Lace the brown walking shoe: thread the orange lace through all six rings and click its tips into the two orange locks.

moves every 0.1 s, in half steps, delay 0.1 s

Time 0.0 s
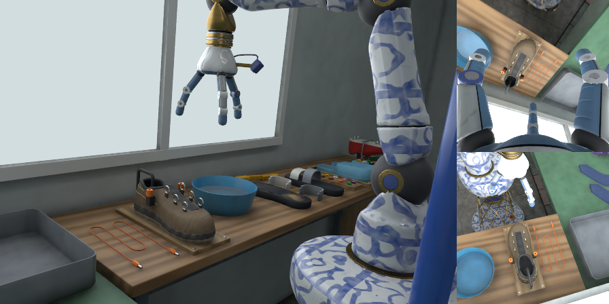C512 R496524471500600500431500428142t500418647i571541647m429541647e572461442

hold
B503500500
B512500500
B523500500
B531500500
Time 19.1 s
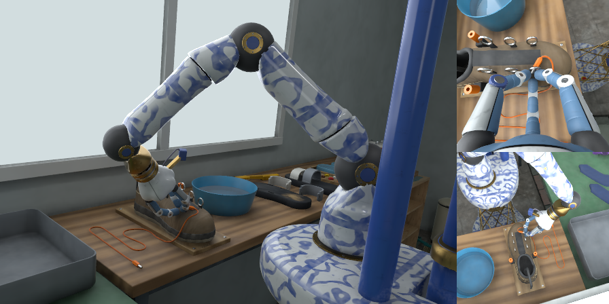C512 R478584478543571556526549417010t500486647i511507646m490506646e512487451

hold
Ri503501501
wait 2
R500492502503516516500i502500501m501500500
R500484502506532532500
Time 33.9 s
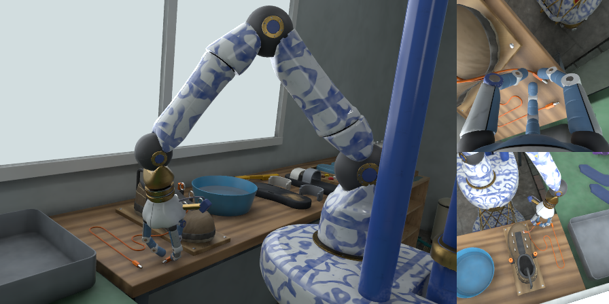C512 R478601453515595527454531417020t500482647i516509646m484509647e520479446

hold
R502504500t500503500i498500501m502499501
Rt500505500i497499501m504499501
Rt500505500i497499501
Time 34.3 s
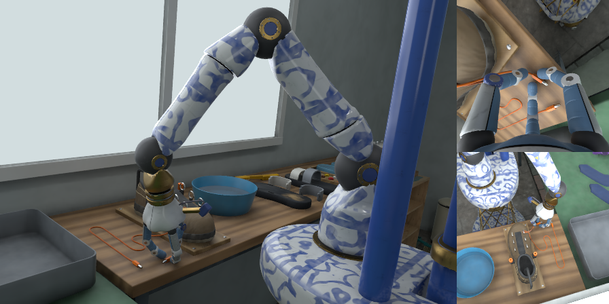C512 R478603453515595527453530417019t500482647i515508646m485508646e519480446

Rt500505500i496498500m505499500
Rt500505500i496498500m505498500
Rt500505500i496498500m505498500
Rt500505499i498500500m504498500
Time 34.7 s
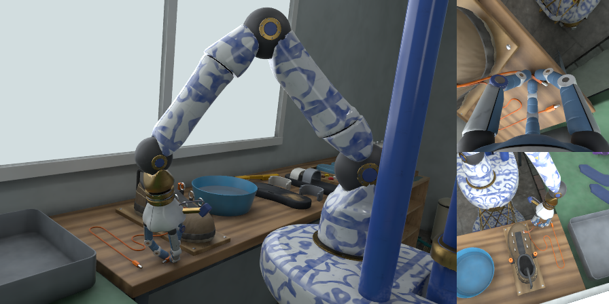C512 R478603453515595527453530417007t500489647i511505646m490505646e519480446

Rt500506500i501501500m500501500
Rt500506500
Rt500502499i497500499m503499499
Rt500505496i492496497m508496496
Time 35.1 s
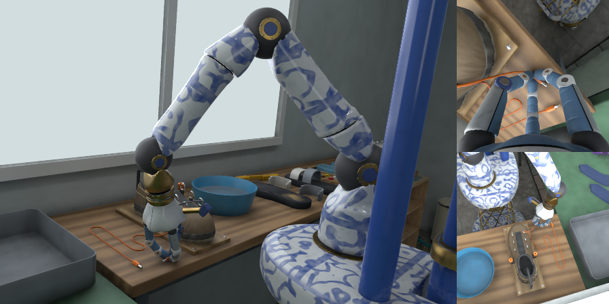C512 R478603453515595527453531417004t500493648i511505646m491505647e519480446

Rt500506496i491495496m510495496
hold
hold
R500498500
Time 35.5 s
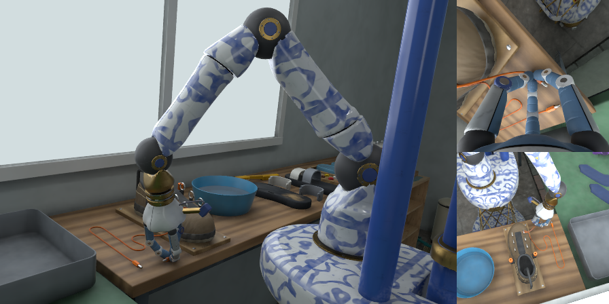C512 R478603453515595527453531417001t500493647i509504646m492504647e519480446

R500492502500500498500
R500484502
R500476500
R500474498
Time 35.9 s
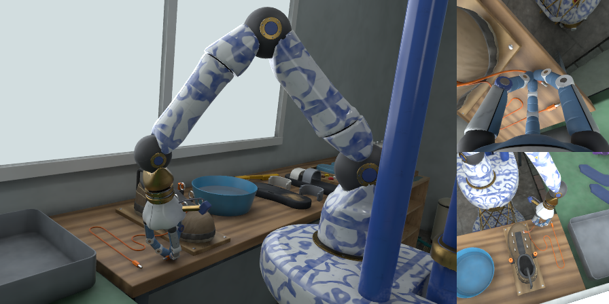C512 R478601453516595527453531417001t500494647i509504646m492504647e519480446

R500476500
R500484500
hold
hold
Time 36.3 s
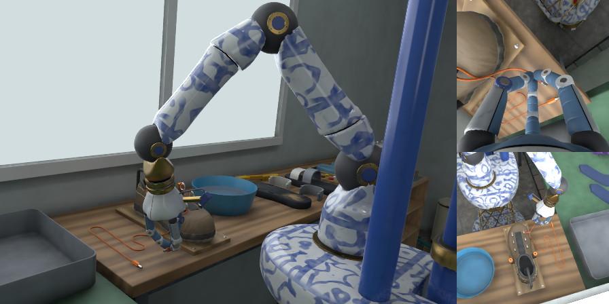C512 R478597453515595527453531417001t500494647i509504646m492504647e522477446

hold
hold
R498490506497520510500
R499480512491544521500
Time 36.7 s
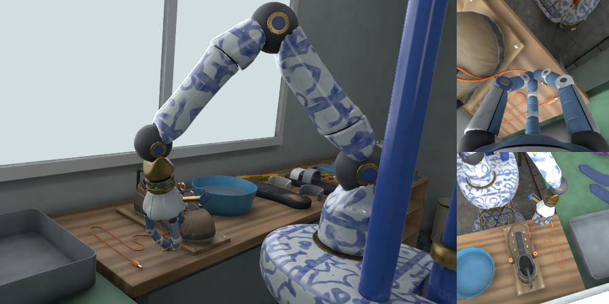C512 R478596453515595526452530418001t500494647i509504646m492504647e522477446

R497470516486564527500
R495464520482578531500
R496462522476586530500
R497462520472586524500
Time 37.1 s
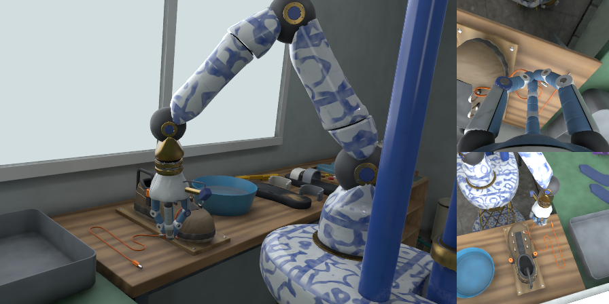C512 R477590456504599511414509450001t500494647i509504646m492504647e531471450

R496462522469588520500
R496464522467586516500
R498466522465586510500
R498468524460586507500
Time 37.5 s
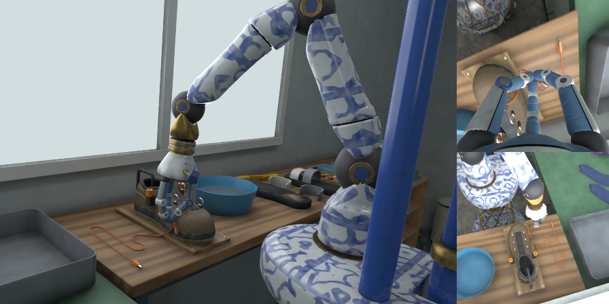C512 R476582460489599489401490513001t500494647i509504646m492504647e541466455

R498470526456584503500
R500474530454582497500
R502476532451580493500
R502480534449578489500
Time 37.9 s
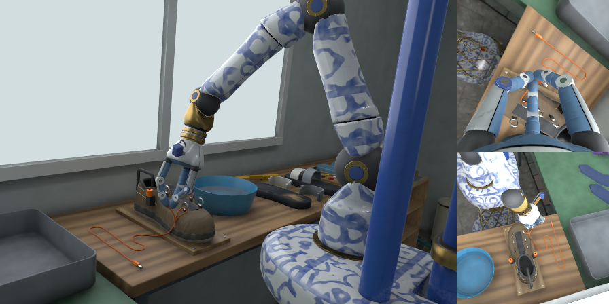C512 R475576465475592469429504570001t500494647i509504646m492504647e547465460

R504482536445576486500
R505486540443574482500
R505490540440570478500
R507492538440564476500
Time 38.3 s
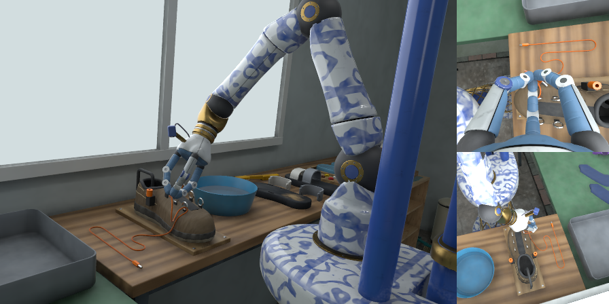C512 R476572473462579451478543587000t500494647i509504646m492504647e548467467

R509496537450548479500
R513502537463534485500
R517512539479518491500e488518529
R521518541
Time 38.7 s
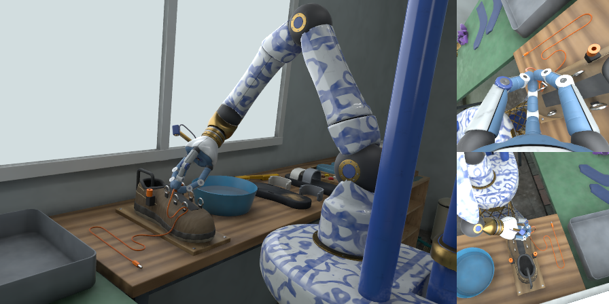C512 R478571481454566441512571569000t500494647i509504646m492504647e546471476

R521520539
R518520533
R511512519
hold
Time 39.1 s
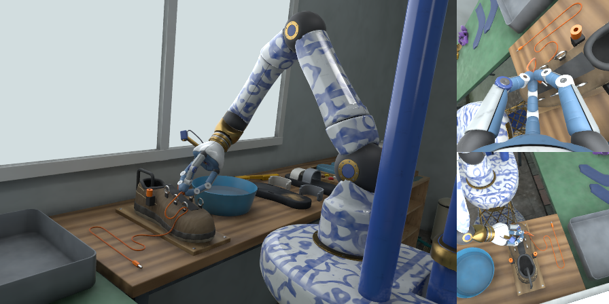C512 R482575488454566440513572568000t500494647i509504646m492504647e544474482

hold
R500500500
hold
hold
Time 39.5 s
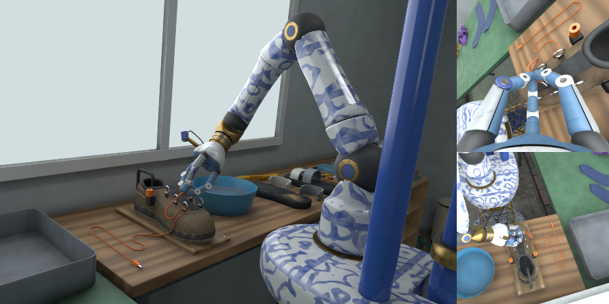C512 R482575489454566440513572569000t500494647i509504646m492504647e544475482

hold
hold
hold
R505502512502510500500
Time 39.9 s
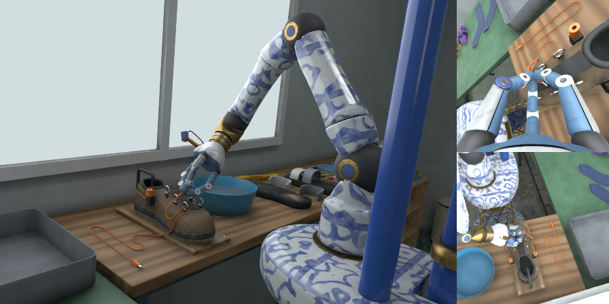C512 R482575489454566440513571569000t500494647i509504646m492504647e544475482

R508506522504520498500
R509506521508526495500
R507506518512528493500
R505506512517526491500
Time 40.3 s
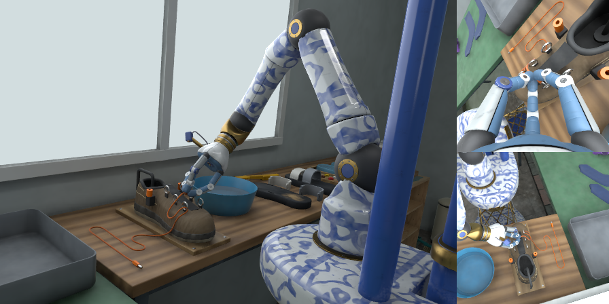C512 R483577493448569450525568569000t500494647i509504646m492504647e546473481

R503506510521524489500
R500502504521520487500m509495495
R500502500521514485500i492497497
R500502500521510485500
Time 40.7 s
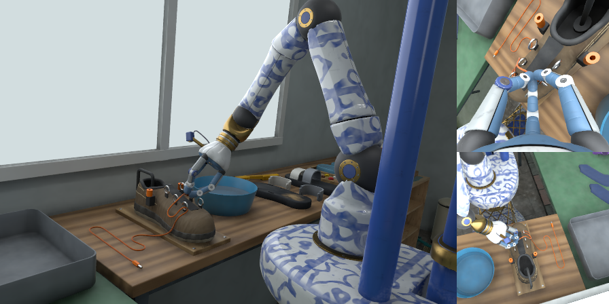C512 R484578495447579469542555572000t500494647i509504646m492504647e549468473

R500502500519506487500
R498502498521502485500i492498496
R498504498521500483500
R498504500513500489500
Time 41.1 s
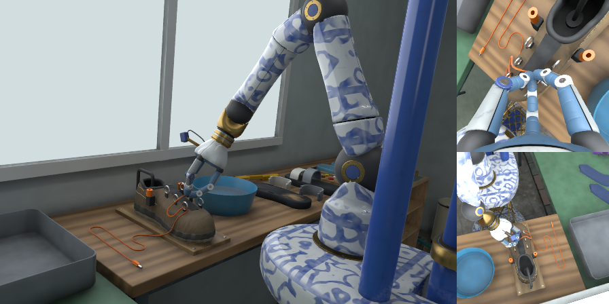C512 R483579495456588484549539578000t500494647i509503646m492503647e550465466

R500502500t500504498i494498498m507498497
Rt500500499i498500499m503500499
Rt500496500i502503500m498502500
R500500502500500500500t500491500i507506500m494505500
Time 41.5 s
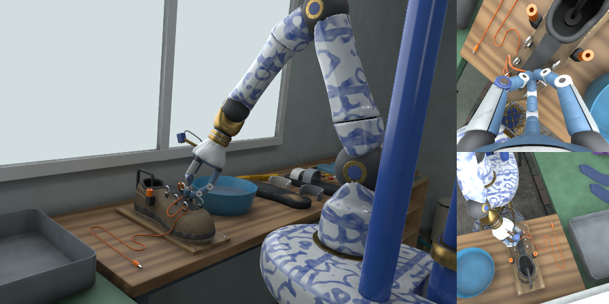C512 R483579495459590487551535579001t500492647i510503647m492502647e550465463

Ri508508500m494506500
Ri508508500m494507500
Ri507507501m495507501
Ri506507501m497507500
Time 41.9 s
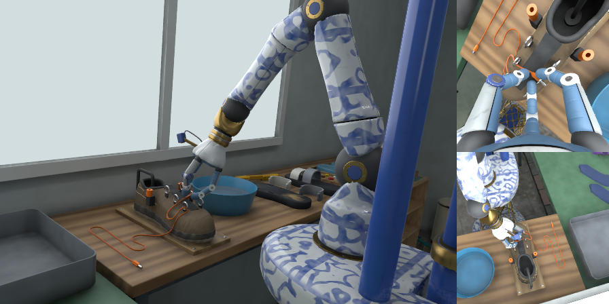C512 R484579494459590487551534579015t500484647i514507645m486506646e550465463

Ri506507502
hold
Ri504505502m502502500
Ri504505503m503500501
R498502500500500500500m503499500
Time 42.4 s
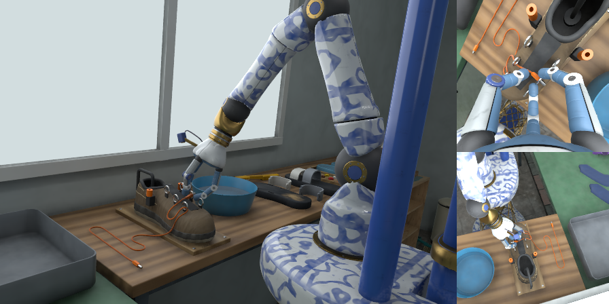C512 R484579495459590487551534579021t500484647i517510645m483512647e550465463

Ri503505503m504498500
Rm504498499
R498500502m504498499
R498486502i502504502m505498498
R498472504500498500500m505497498
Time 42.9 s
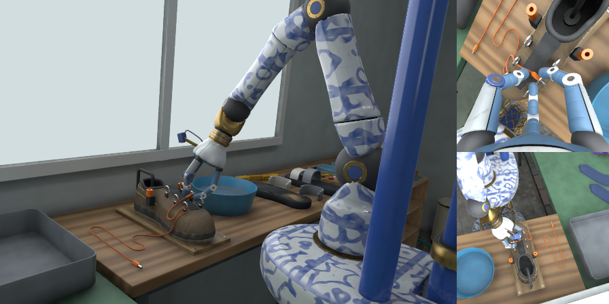C512 R484579495459590488551534579021t500484647i517510647m484510648e550464463

R502474506500488504500i500500501m506497498
R507486508501474510500i497496499
R511498513503458516500i495495498m499500500
R515504519506446524500m498501501
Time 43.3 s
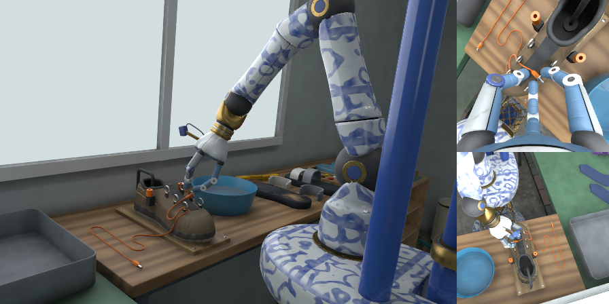C512 R484574496457589484543535583019t500484647i518512648m489507646e553464463

R522506525508434534500
R524508528511428539500
R522508529513434539500m499500500
R518508523513444537500
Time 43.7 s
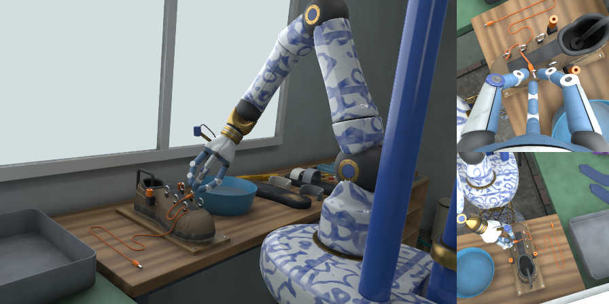C512 R488575500449580469493533594016t500484647i514509647m487508647e552467473

R513506513508460530500
R504508506505474520500
R496514496503488510500
R489520491
